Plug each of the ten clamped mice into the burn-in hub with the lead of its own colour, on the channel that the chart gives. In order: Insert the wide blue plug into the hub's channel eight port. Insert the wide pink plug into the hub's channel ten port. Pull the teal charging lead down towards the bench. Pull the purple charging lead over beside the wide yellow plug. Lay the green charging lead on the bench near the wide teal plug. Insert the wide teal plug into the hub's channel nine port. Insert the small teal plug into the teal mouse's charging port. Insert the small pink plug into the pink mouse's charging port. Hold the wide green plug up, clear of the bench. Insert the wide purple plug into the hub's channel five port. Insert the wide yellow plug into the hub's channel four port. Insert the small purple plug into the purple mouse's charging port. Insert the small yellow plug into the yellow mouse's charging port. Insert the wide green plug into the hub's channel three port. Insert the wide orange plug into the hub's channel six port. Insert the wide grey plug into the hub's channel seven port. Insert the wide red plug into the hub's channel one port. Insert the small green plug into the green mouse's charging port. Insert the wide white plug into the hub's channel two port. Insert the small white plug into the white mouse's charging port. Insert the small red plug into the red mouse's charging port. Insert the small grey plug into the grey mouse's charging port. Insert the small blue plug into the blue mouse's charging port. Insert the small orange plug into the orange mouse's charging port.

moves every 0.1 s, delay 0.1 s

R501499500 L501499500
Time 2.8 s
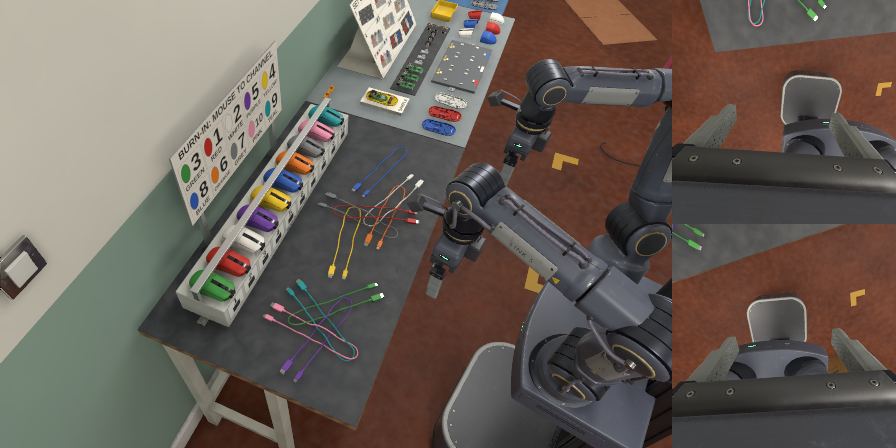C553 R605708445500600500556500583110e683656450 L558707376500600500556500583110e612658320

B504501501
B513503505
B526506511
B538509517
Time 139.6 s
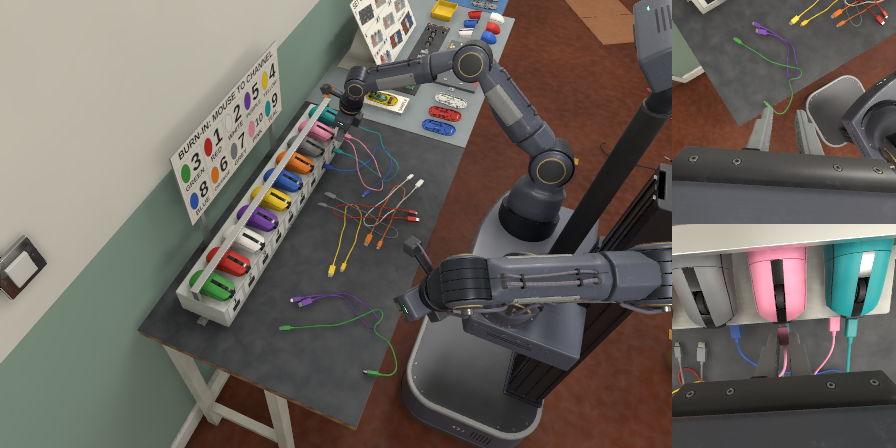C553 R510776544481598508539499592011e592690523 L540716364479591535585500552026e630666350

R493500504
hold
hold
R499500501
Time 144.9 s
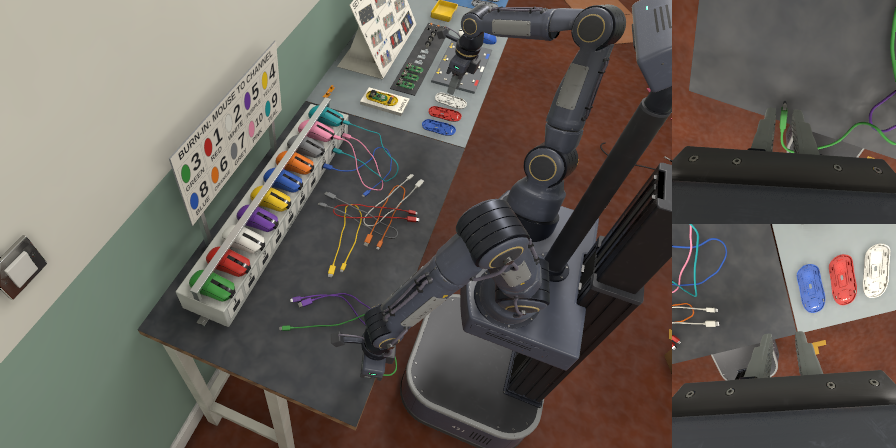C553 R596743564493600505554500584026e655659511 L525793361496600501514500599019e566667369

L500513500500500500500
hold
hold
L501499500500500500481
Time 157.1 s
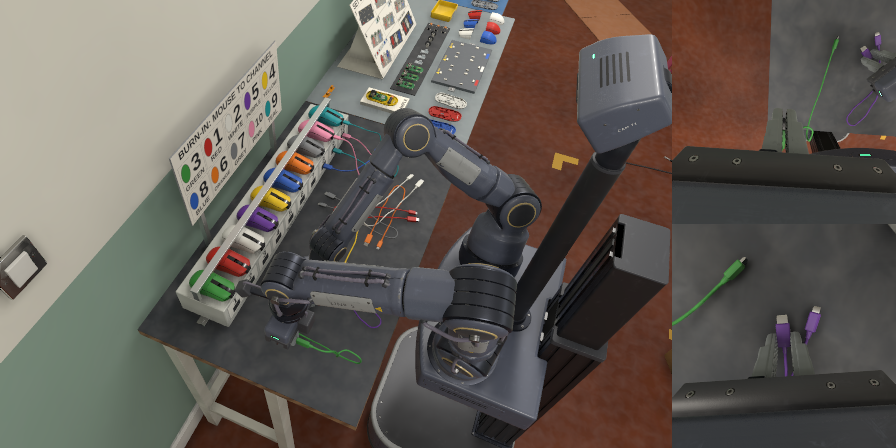C553 R489799410479597490459501591015e546689455 L484741356499600500540500592003e555658333

R510456501500502500500
R513445499500503500500e526472510
R515438498500504500500e529471510
R515436498500504500500
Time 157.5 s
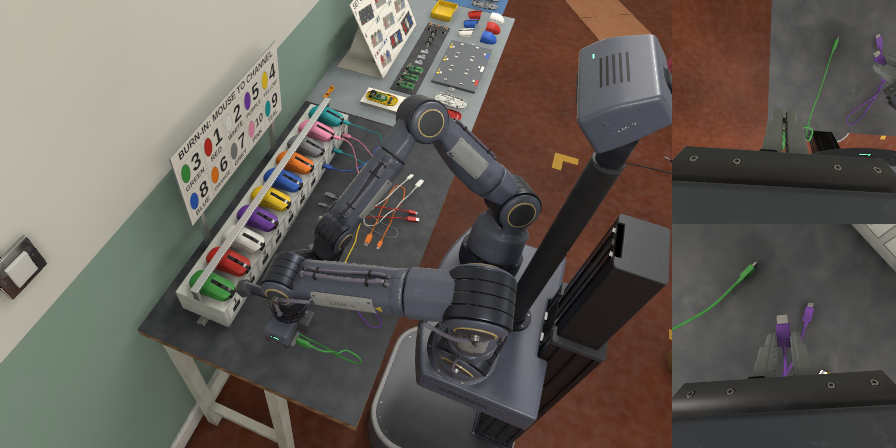C553 R493783410478597490462501592015e554680458 L484741356499600500540500592003e555658333

R516434498500505499500
R518436498500505499500
R524438500500507500500
R533442502500509500500
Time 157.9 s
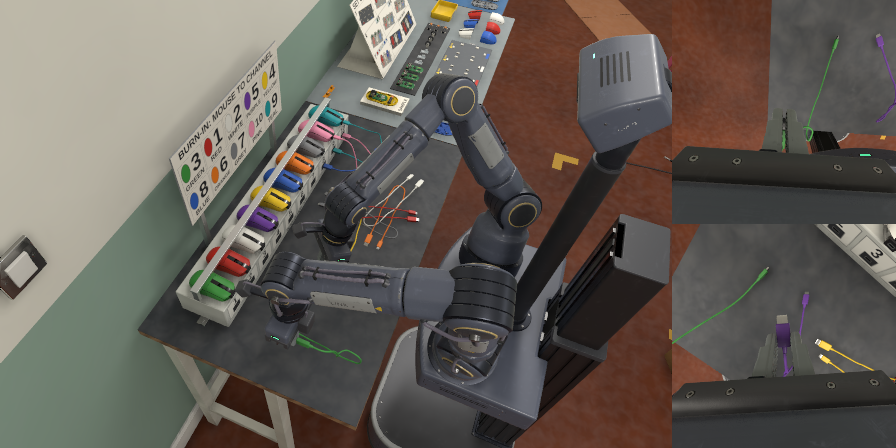C553 R499757410478597492468501595015e567669461 L484741356499600500540500592003e555658333

R545454507500511500500
R553469513500514500500
R556488523500517500500
R553505532500519499500
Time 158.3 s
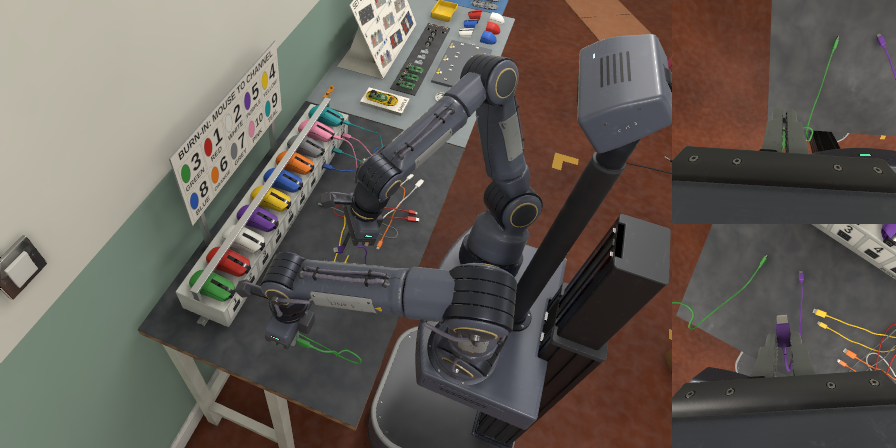C553 R515738412476597495483501598015e587659464 L484741356500600500540500592003e555658333

R538524541500519499500
R523537545500517500500
R512546548500516500500
R505547547500515500500
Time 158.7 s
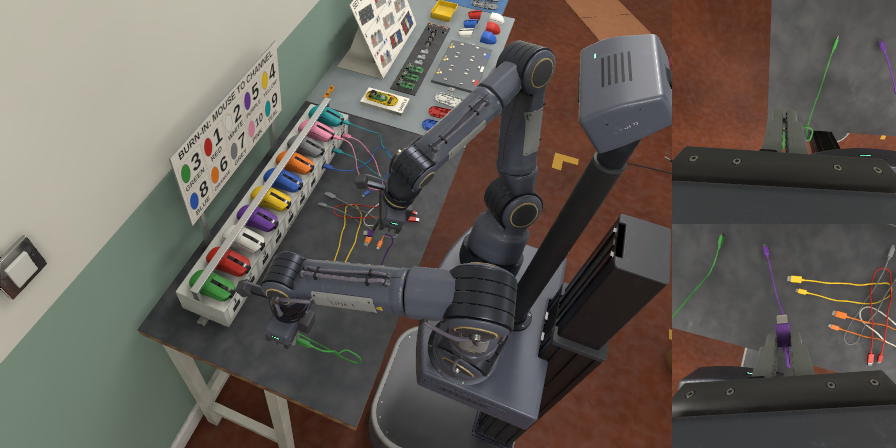C553 R531746428475597501508501600015e603657469 L484741356499600500540500592003e555658333

R494545545500514500500
R483543543501512500500
R469538539501510501500
R458533535500509501500
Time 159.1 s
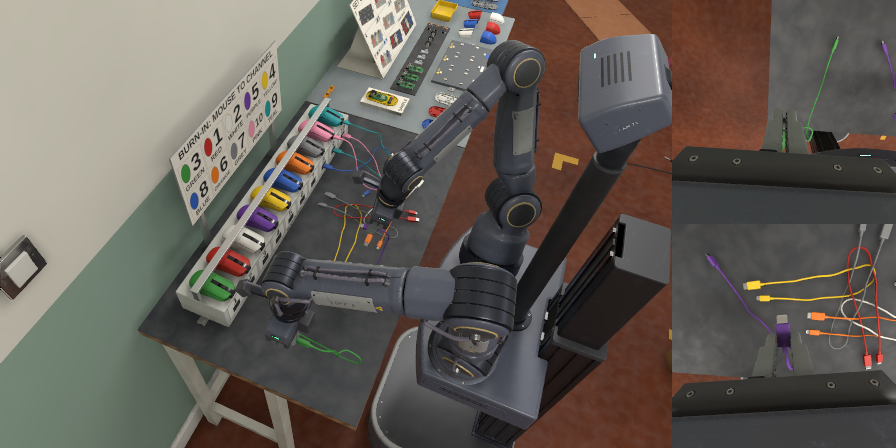C553 R528764446476597506528501596015e596659471 L484741356499600500540501592003e555658333

R451530532500507501500e450523508
R448529530501506501500e450527509
R447528526501504501500e453530508
R447528524
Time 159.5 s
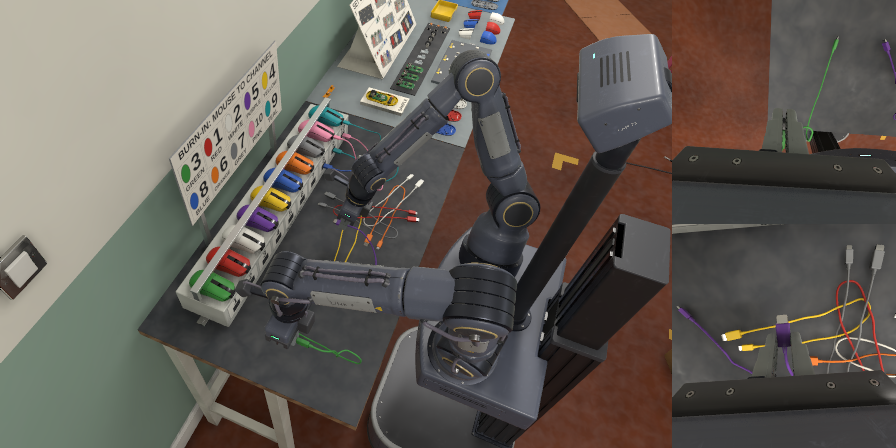C553 R510778459477597508538501593015e577667474 L484741356499600500540501592003e555658333

R453524520500501501500
R461519517
R471513512
R479509509
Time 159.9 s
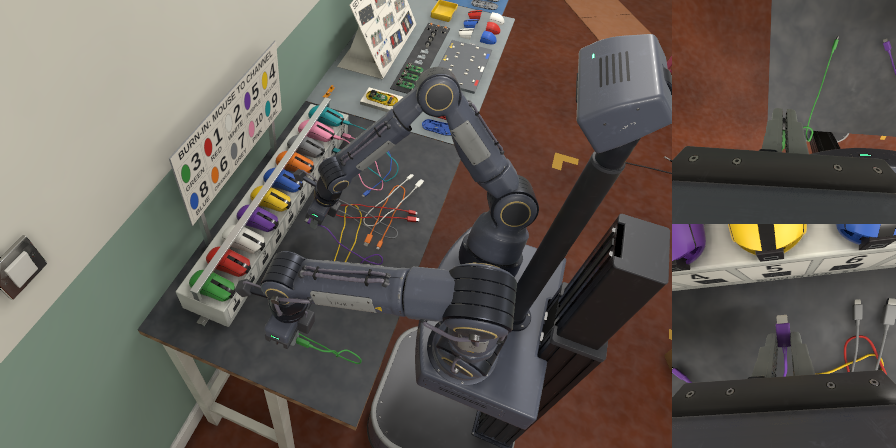C553 R490788468477597509540501592015e561680477 L484741356499600500540501592003e555658333

R488504504
hold
R500498500
hold
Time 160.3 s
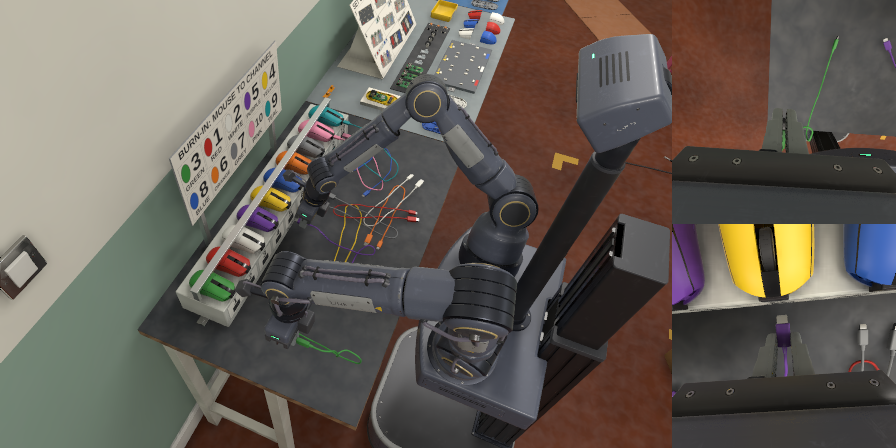C553 R484791470477597509540501592015e557684477 L484741356499600500540500592003e555658333

hold
hold
hold
hold
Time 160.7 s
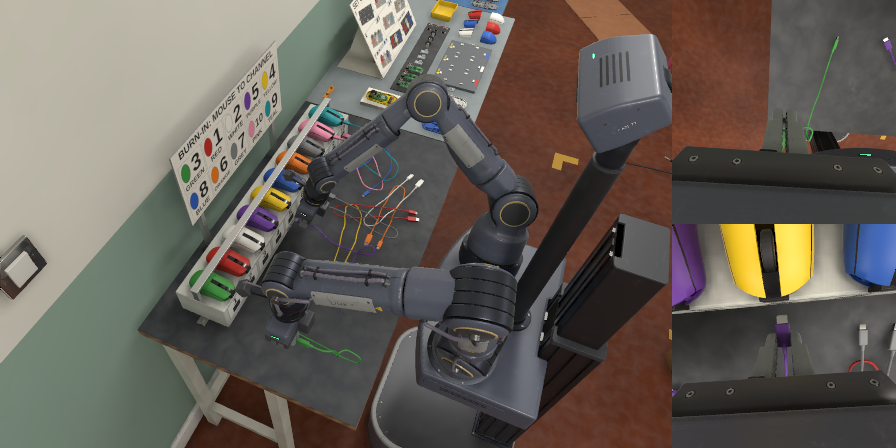C553 R484791470477597509540501592015e557684477 L484741356499600500540500592003e555658333

R501500499
hold
hold
hold
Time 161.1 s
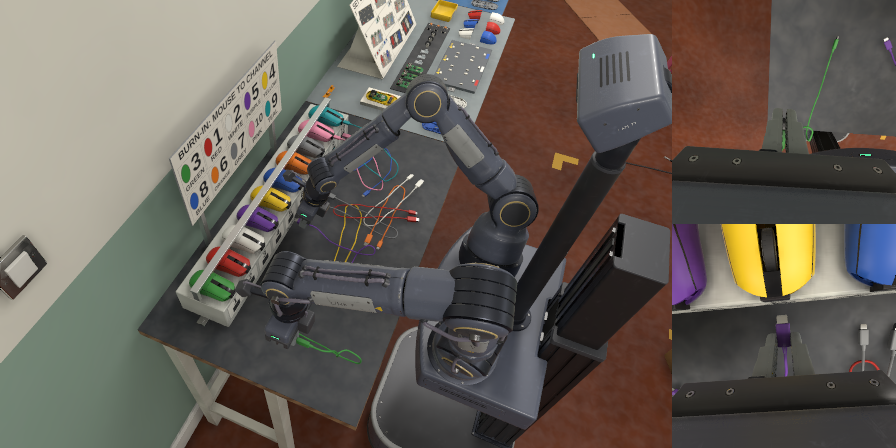C553 R484791470477597509540501592015e557684477 L484741356499600500540500592003e555658333

hold
R497499502499500500500
R494499504498499501500
R494499504
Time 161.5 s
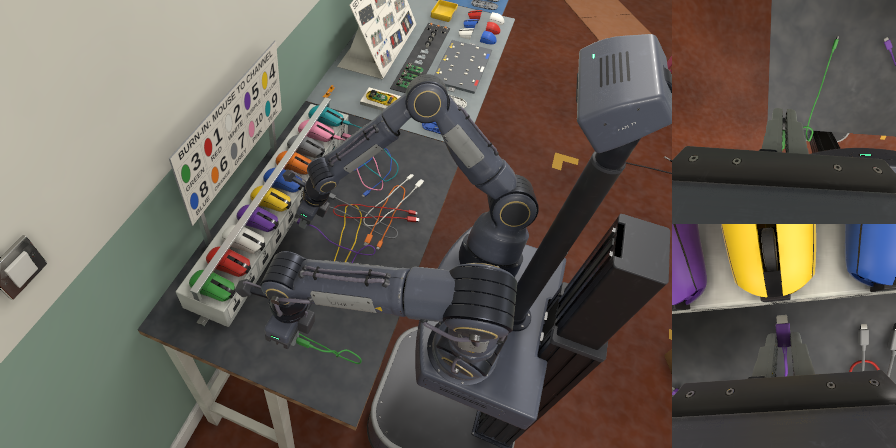C553 R484791470476597509540501592015e557684478 L484741356499600500540500592003e555658333

R495499503
R496499502
R496500502
R495499503
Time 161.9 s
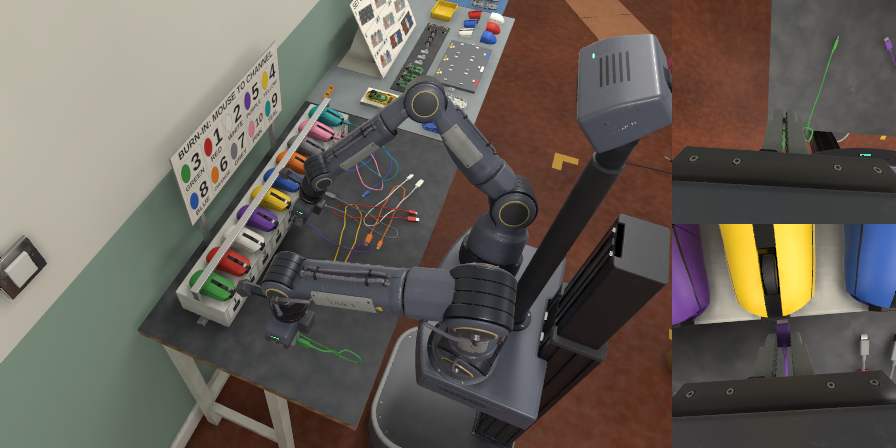C553 R481791471476597507539503592015e556686479 L484741356499600500540500592003e555658333

R494499503
R493499504
R493499504
R492499504
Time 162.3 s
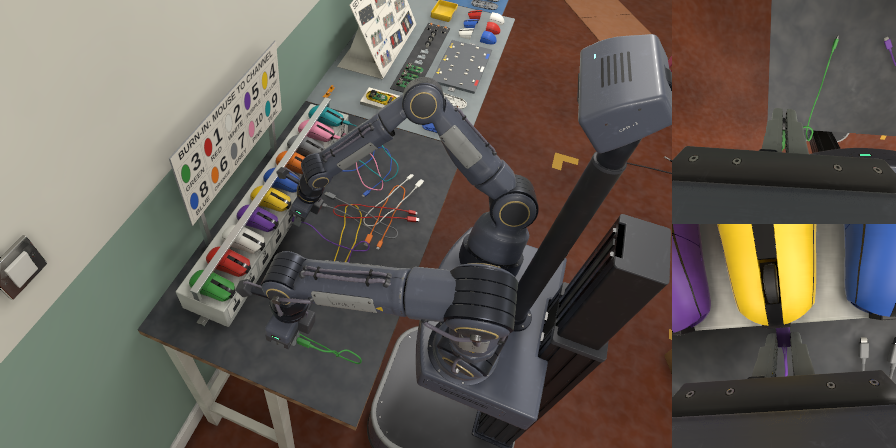C553 R480791472477597507539503592015e555687479 L484741356499600500540500592003e555658333

R492499504
R495499503
hold
R499499501
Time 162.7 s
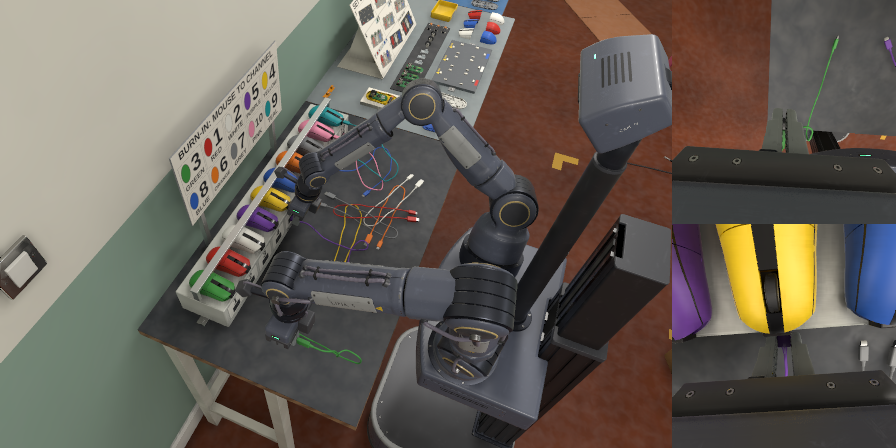C553 R479791472478597507539503592015e555688480 L484741356499600500540500592003e555658333

R502499500
R503499499
hold
hold
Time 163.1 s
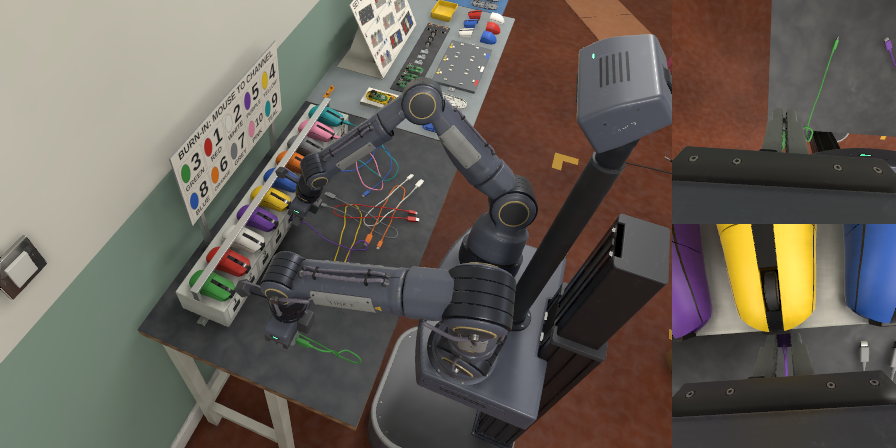C553 R479791472476597507539503592015e555687479 L484741356499600500540500592003e555658333

R503499499500500500511
hold
hold
hold
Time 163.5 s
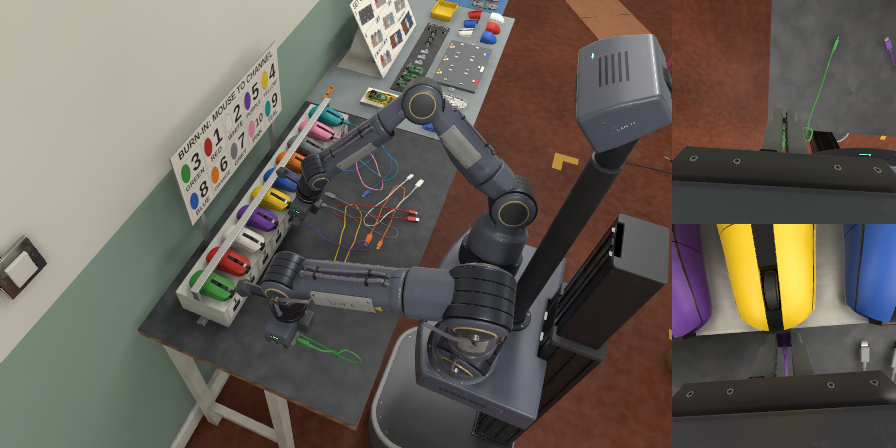C553 R479791472475597508539503592015e555687479 L484741356499600500540500592003e555658333

hold
hold
R501498500
R507490497
R514481493500497500500
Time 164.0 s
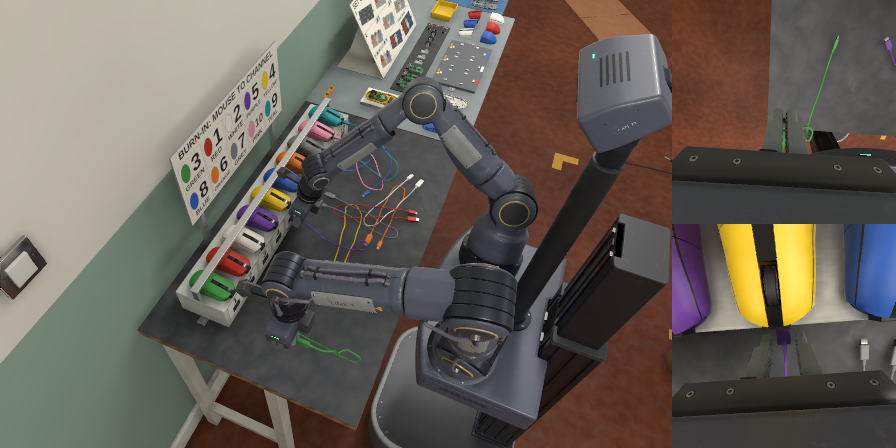C553 R480791472476597508539503592026e556687479 L484741356499600500540500592003e555658333

R522475484500486500500
R526476477500474499500
R524485475501465499500
R520495475501461499500
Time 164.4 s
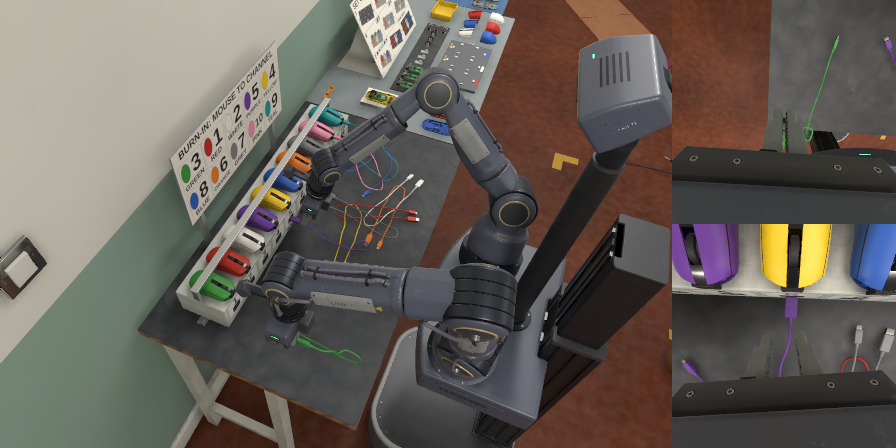C553 R487782466475597503522502597026e564679480 L484741356499600500540500592003e555658333

R517500475500460499500
R516500475500459499500e504511520
R516499475501459499500e502512519
R516500475501459499500
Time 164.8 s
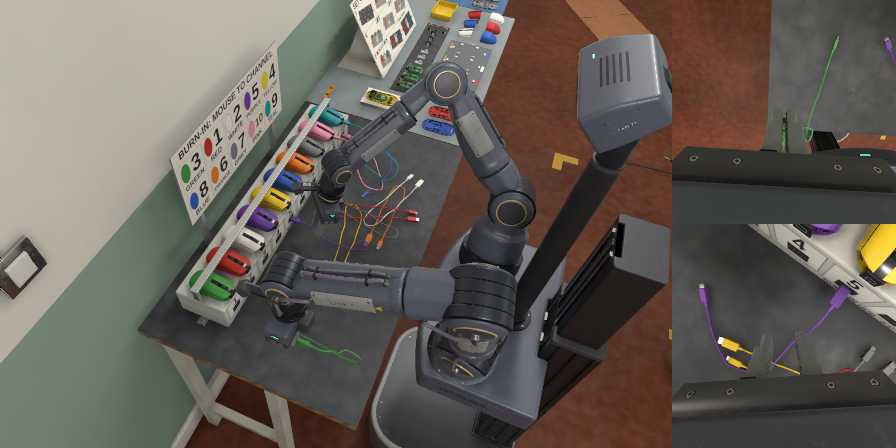C553 R495781456478597490466502594026e568681487 L484741356499600500540500592003e555658333

R516500475501460500500
R516500476501460500500
R516501476501461500500
R515503478500464500500
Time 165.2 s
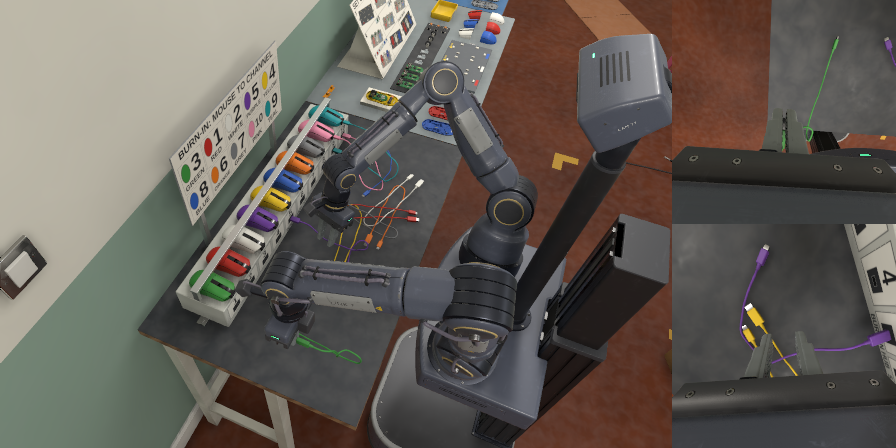C553 R501781446486597482420500561026e567685492 L484741356499600500540500592003e555658333

R512508482500474500500
R509512488500485500500
R505509494500493500500
hold
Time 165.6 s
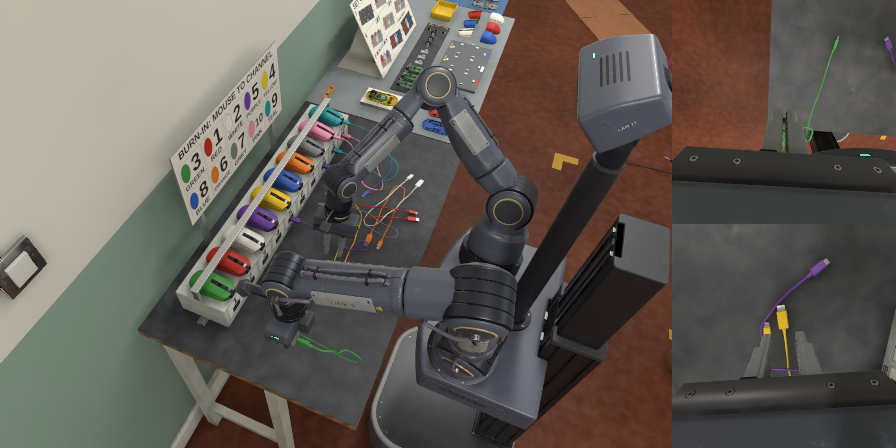C553 R506784438494598479403500526026e563690494 L484741356499600500540501592003e555658333

hold
hold
R499509499500500500494
R498518497
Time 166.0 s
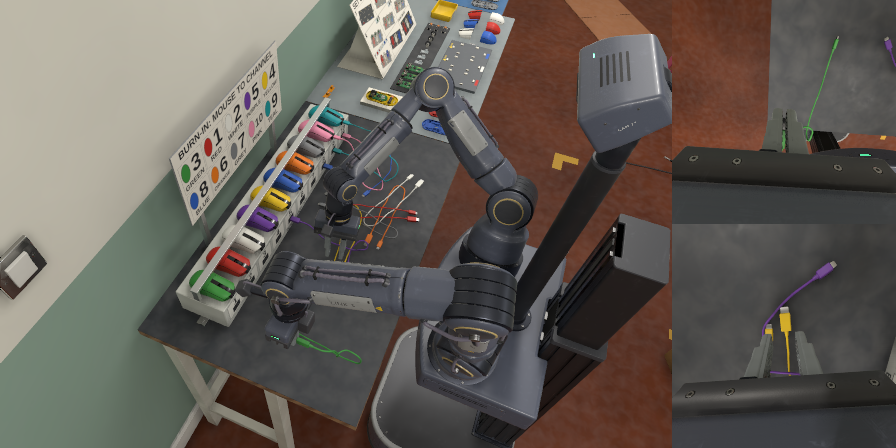C553 R506785438495597478403500524026e563690494 L484741356499600500540500592003e555658333

R498523495
R498522495
R499521495
R500519496
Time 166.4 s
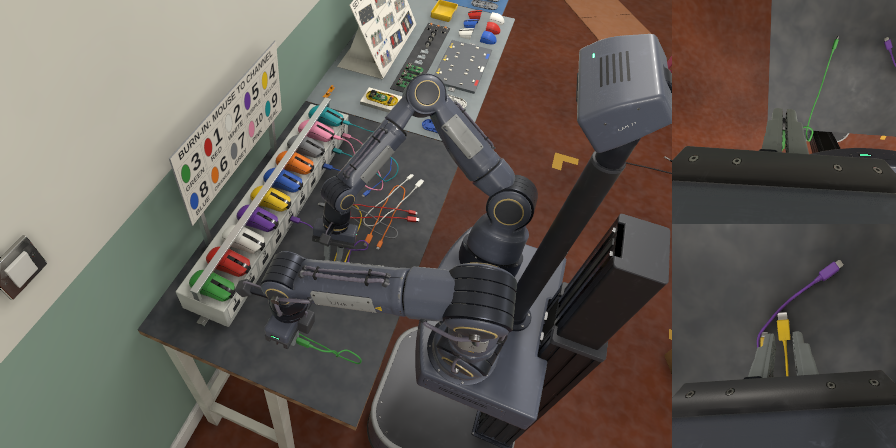C553 R505794436495597478403500523020e558695492 L484741356499600500540501592003e555658333

R500511498
hold
hold
R501499500500500501480
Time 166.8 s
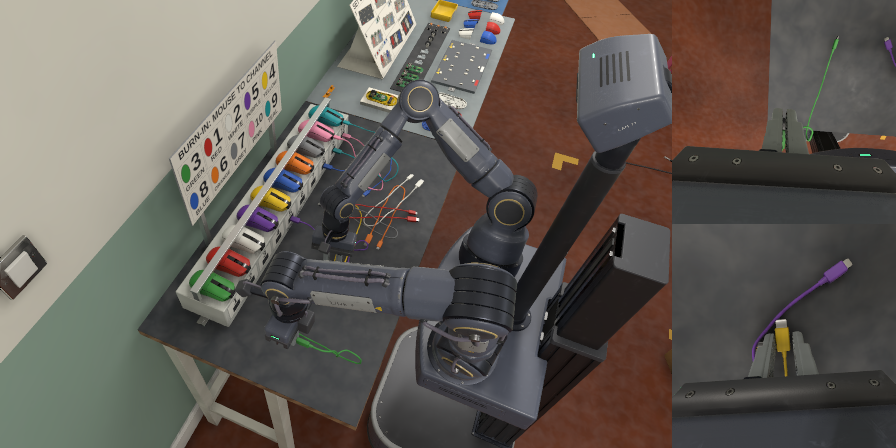C553 R504799435495597478403500524020e555697491 L484741356499600500540500592003e555658333

hold
hold
hold
hold
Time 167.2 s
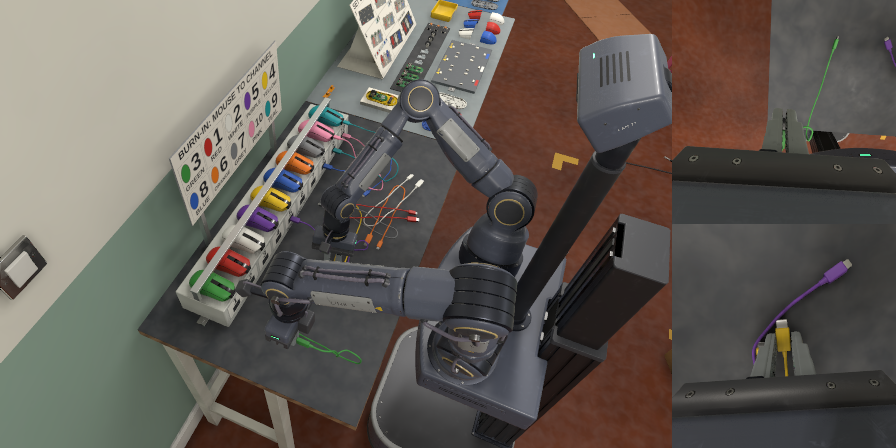C553 R504799435495597478403500523016e556697491 L484741356499600500540500592003e555658333

hold
hold
hold
hold
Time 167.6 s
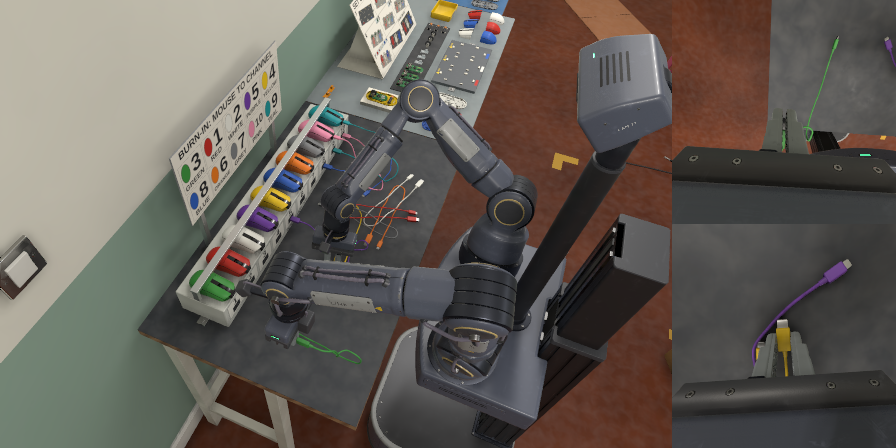C553 R504799435494597478403500524015e556697491 L484741356499600500540500592003e555658333

R502487503e506498506
R501474506499501500500e512491507
R496460509499505500500e517483505
R490456510500512500500e516480499
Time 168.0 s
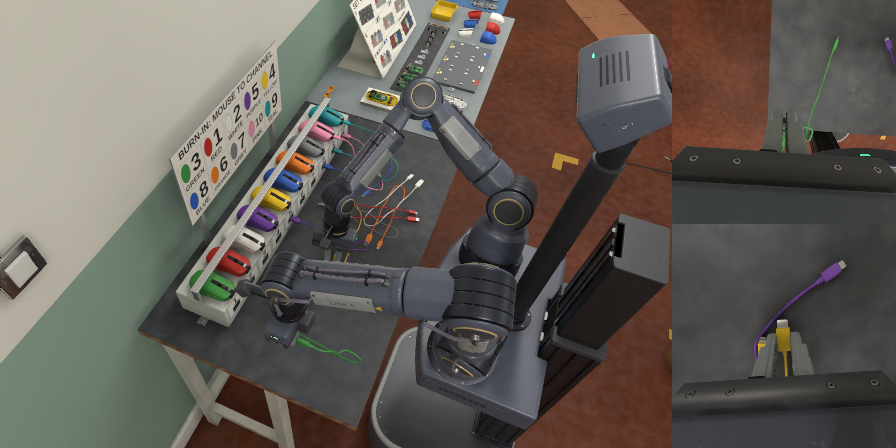C553 R505794436494597478403500524015e558695493 L484741356499600500540500592003e555658333

R485467510500524499500
R483485510500535500500
R483496511500540500500
R483498510500541500500
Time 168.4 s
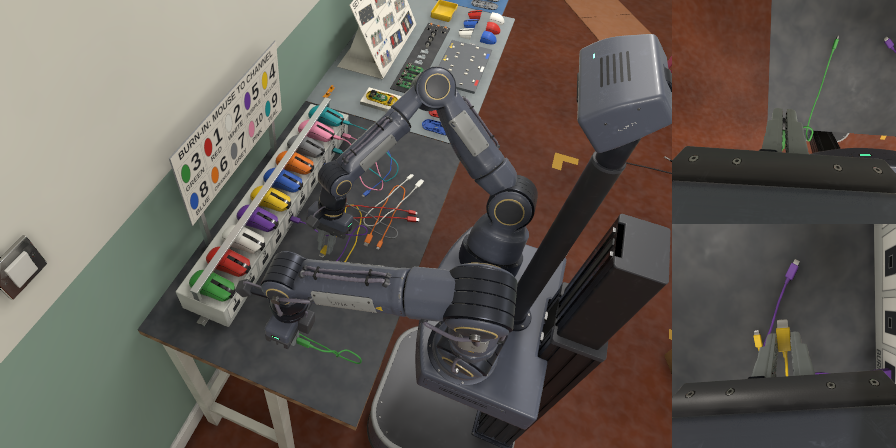C553 R499782441488597481415500553015e563688491 L484741356499600500540501592003e555658333

R482499511500542500500
R482499511500542501500
R482499511500542501500
R482499511500542500500e490496476
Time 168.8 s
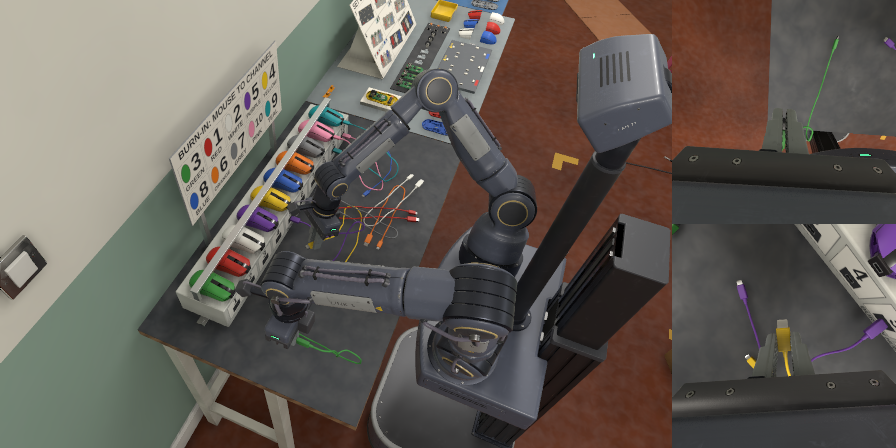C553 R491781445480597490458501591015e562682482 L484741356499600500540501592003e555658333

R481500510500542500500e487500476
R481503511500540500500
R480511511501534501500
R480520511501525501500
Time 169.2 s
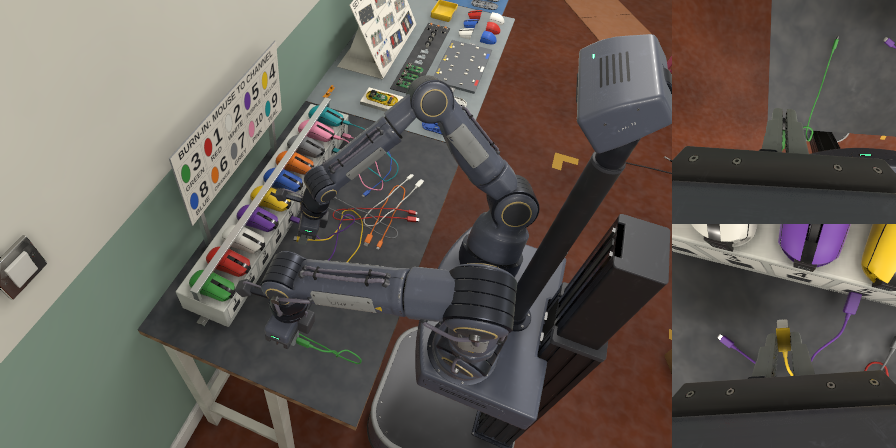C553 R483782449478597503516501599015e557682472 L484741356499600500540501592003e555658333

R483523509500515500500
R489519506
R495511503
hold
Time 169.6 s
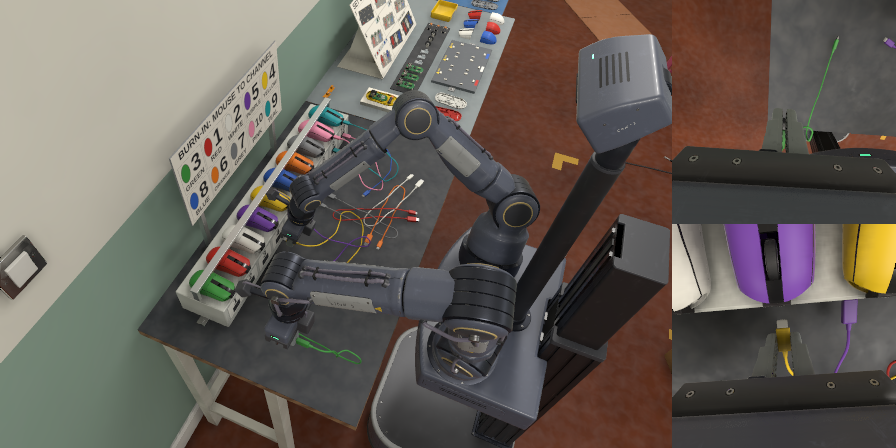C553 R476790452479597509539500592015e549688467 L484741356499600500540500592003e555658333

R501499501500500501500
hold
R501499500
hold
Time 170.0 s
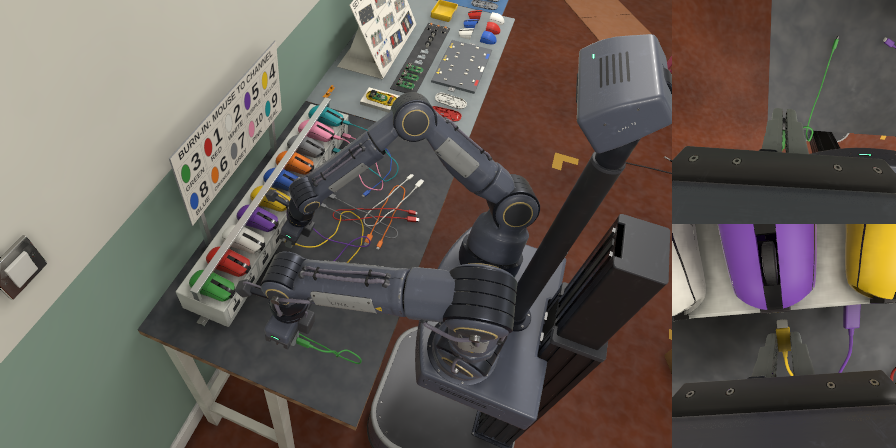C553 R475791453479597509539500592015e549689467 L484741356499600500540500592003e555658333

R498499501
R495499502501500501500
R494499503
R495499503
R496499503
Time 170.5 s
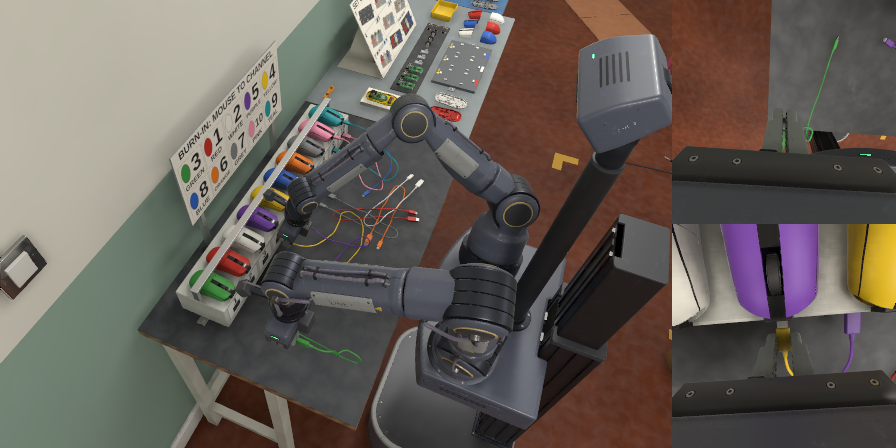C553 R473791453478597510539500592015e548690467 L484741356499600500540500592003e555658333

R496499502
R495499502
R494499503
R493499504
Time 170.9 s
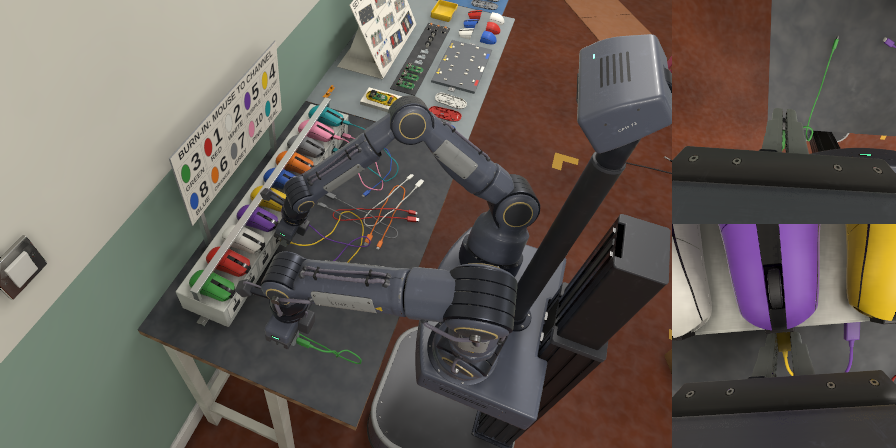C553 R472791454479597510539499592015e547691467 L484741356499600500540500592003e555658333

R492500504
R492500504
R492500504
hold
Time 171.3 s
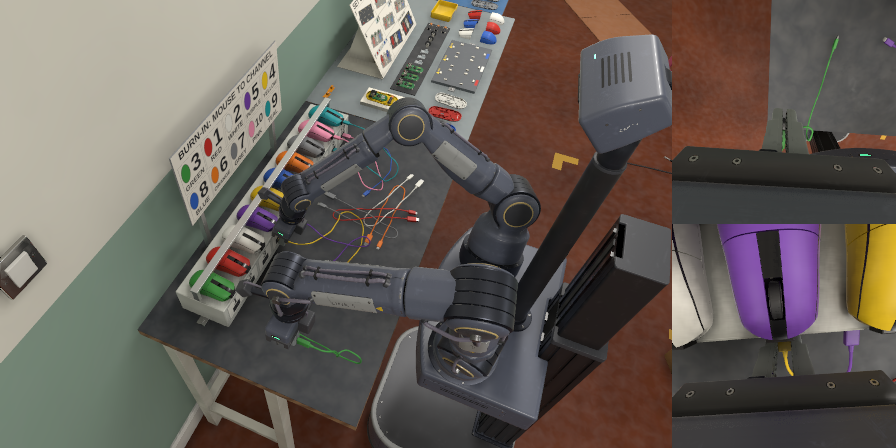C553 R470791455479597509539500592015e546693467 L484741356499600500540500592003e555658333

hold
R499500501
R502500500
R503500499
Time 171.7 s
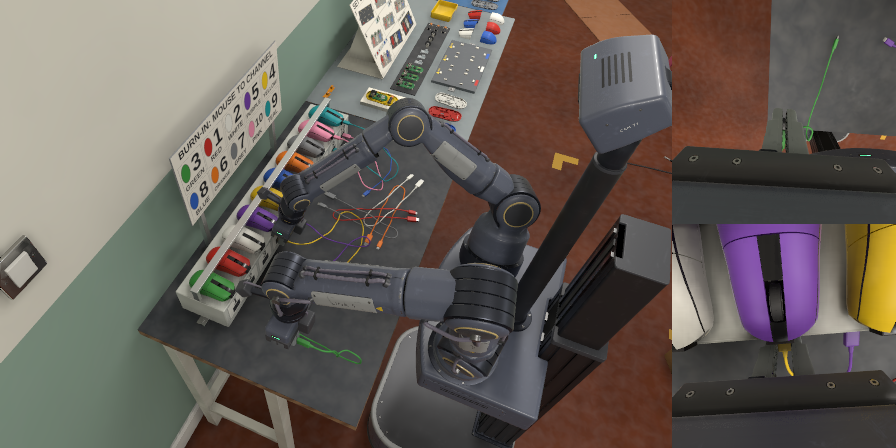C553 R470791455479597509539500592015e546693467 L484741356499600500540500592003e555658333

hold
hold
R503499499500500499511
hold
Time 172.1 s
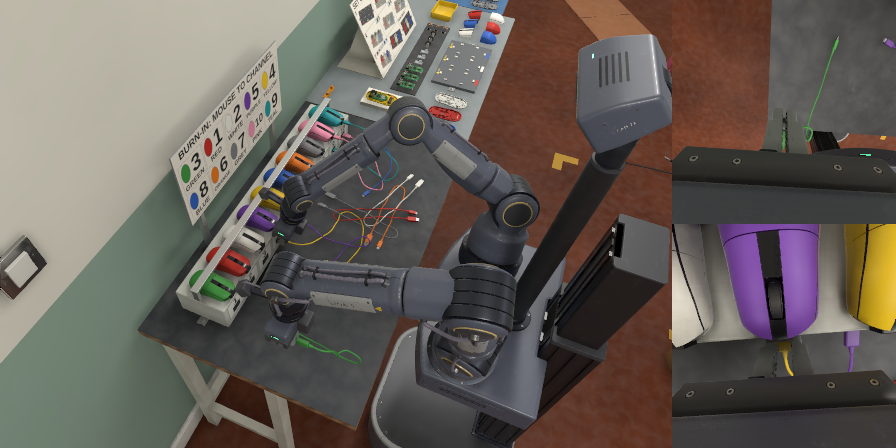C553 R470791455478597510539500592015e547691467 L484741356499600500540500592003e555658333

hold
hold
hold
hold
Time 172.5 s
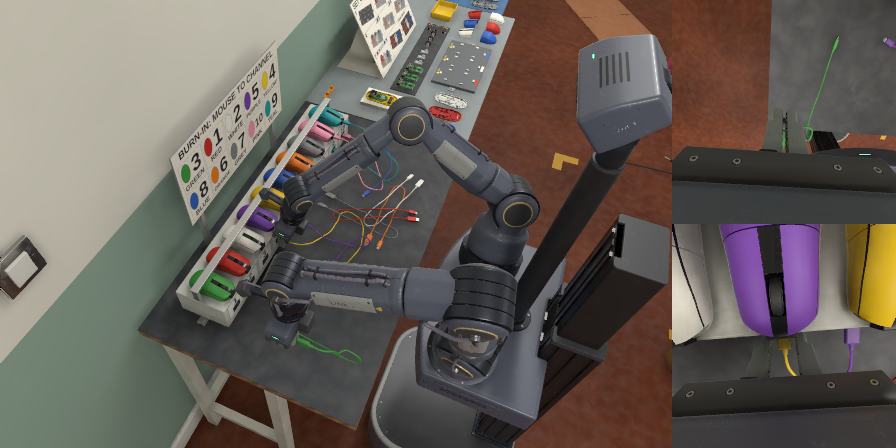C553 R471791454478597510539499592026e547691467 L484741356499600500540500592003e555658333

R502498500
R508491497
R515481492500497500500
R522474482500487500500
R526476474499475500496
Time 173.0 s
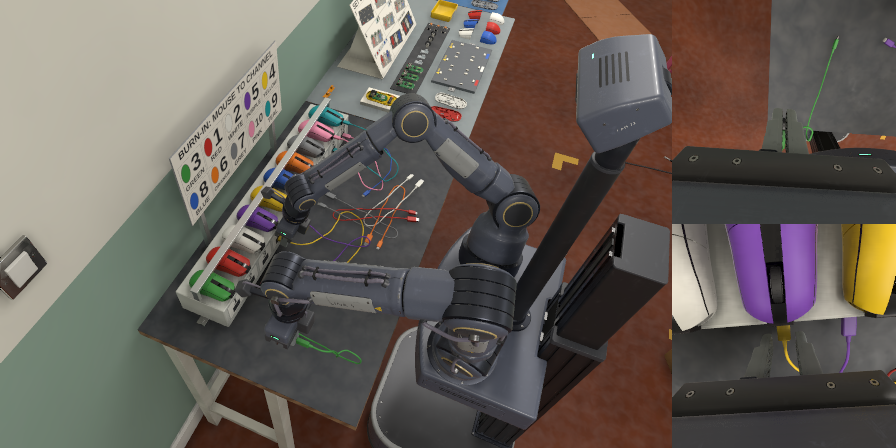C553 R474788453478597510538499592026e550688467 L484741356499600500540500592003e555658333

R523484470499466500500
R517494470500461499500
R513499469500458499500e500508517
R512500468500458499500e497512518
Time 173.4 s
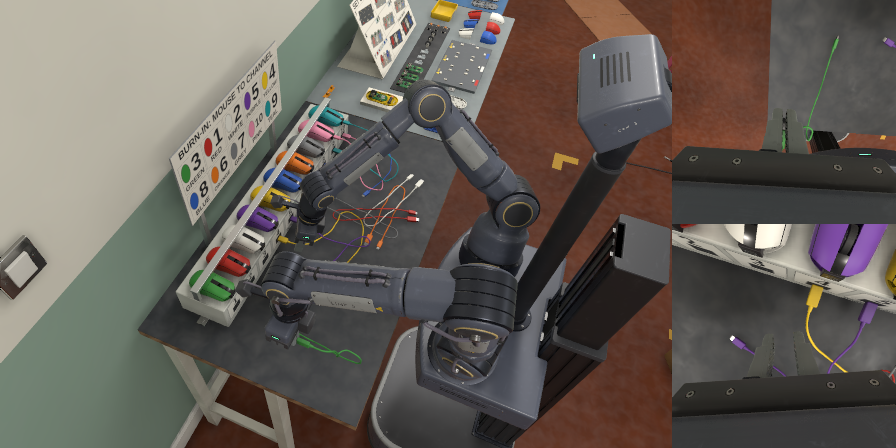C553 R482781442477597499496500600022e556682471 L484741356499600500540500592003e555658333

R512501470499460499500e495514514
R512503472500464499500e493514509
R509508479500474500500e492513505
R507512486500484500500e492510502
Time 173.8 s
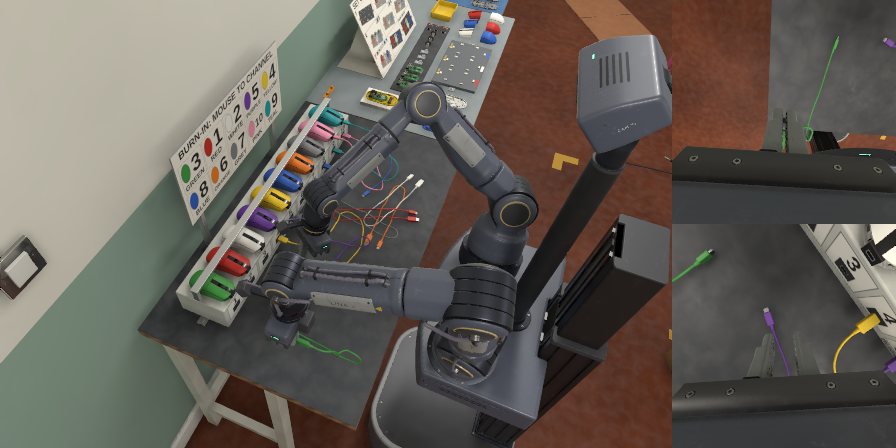C553 R487782429482598487443500582022e554687476 L484741356499600500540500592003e555658333

R504509493499493500500
hold
R501500500500500500500
hold
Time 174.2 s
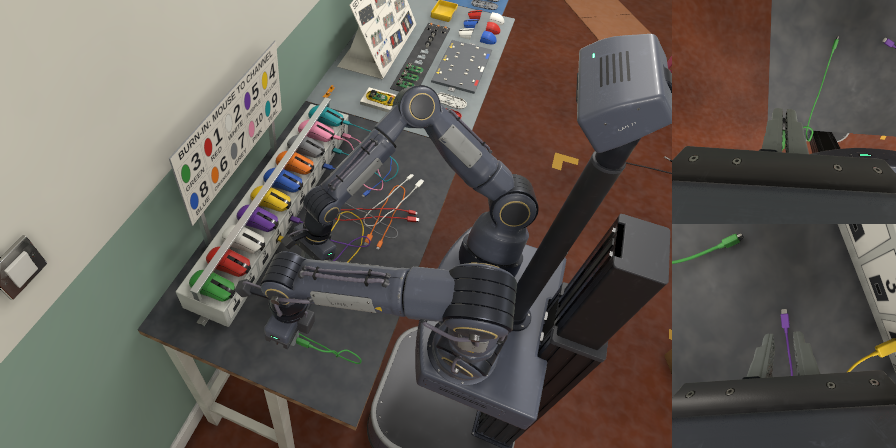C553 R489785425484597484431501573022e552690477 L484741356499600500540500592003e555658333

R501501501
R500508501499499501500
R499517501499498502500
R497523499
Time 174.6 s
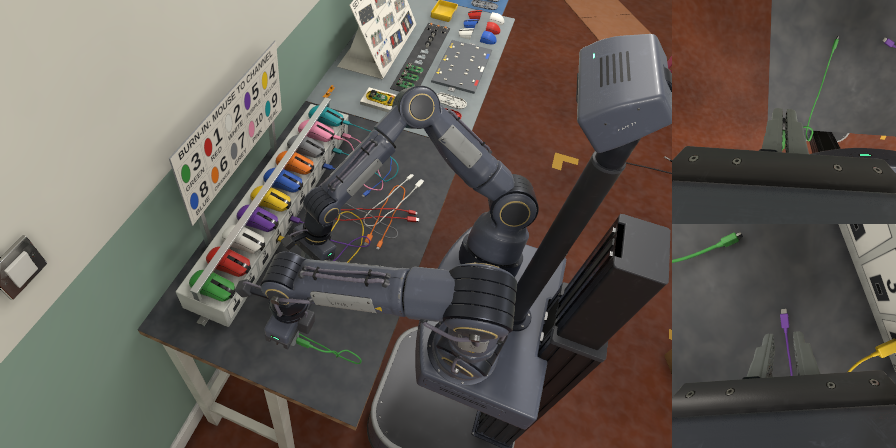C553 R488786425484597484431500572022e551690477 L484741356499600500540500592003e555658333

R497524497
R497522497
R498518497
R499510499
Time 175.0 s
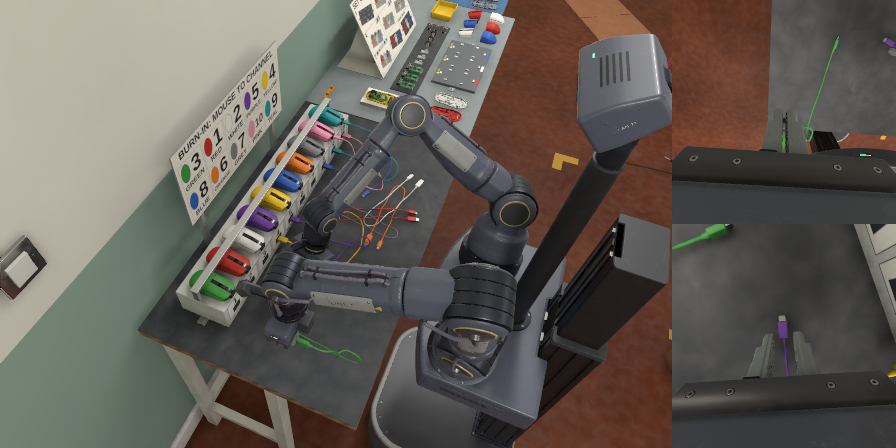C553 R487796424483597483430500571022e547695475 L484741356499600500540500592003e555658333

R500503500
hold
R501499500500500500478
hold
hold
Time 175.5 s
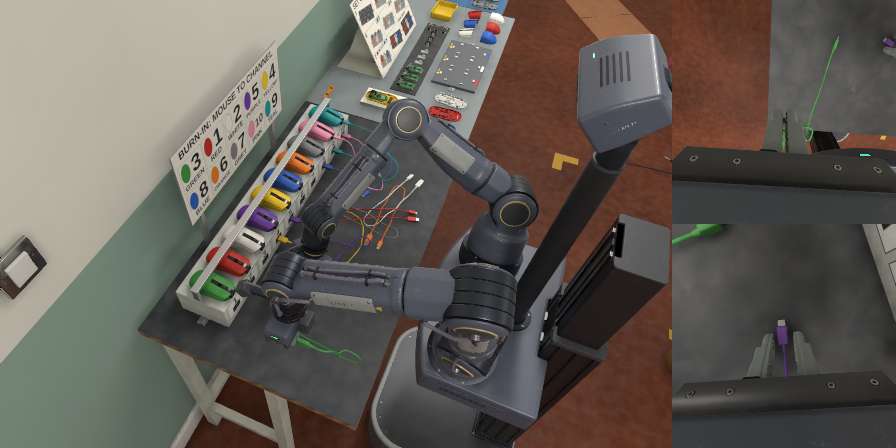C553 R486799424483597483430500571022e546697475 L484741356499600500540500592003e555658333

hold
hold
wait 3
R503488502
R505476503
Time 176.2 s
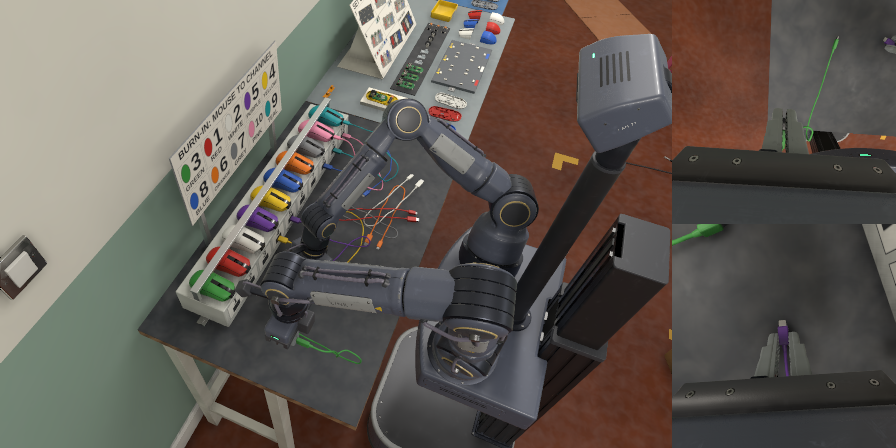C553 R486799424483597483430500571011e546697475 L484741356499600500540500592003e555658333

R508460499500504500500
R512451494500509500500
R513442488500513500500
R514441485500514500500e525468490
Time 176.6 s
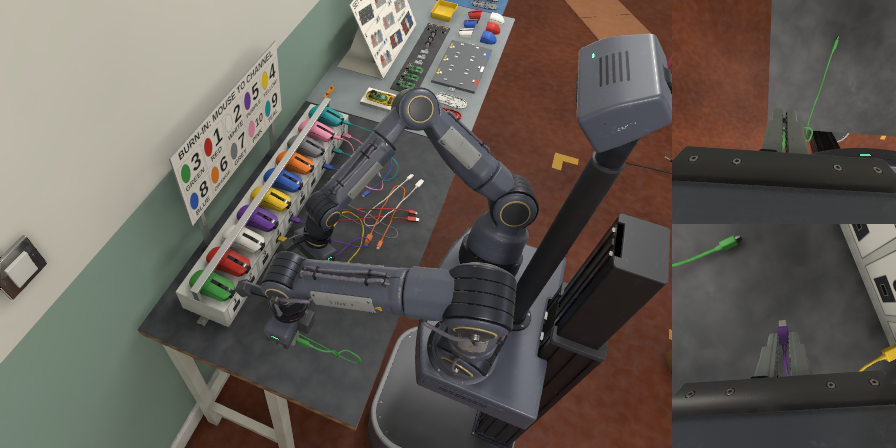C553 R489785424482597484434500575011e552688475 L484741356499600500540500592003e555658333

R513440484500515500500
R514441485500515500500
R514440485500515500500
R514440484500515499500
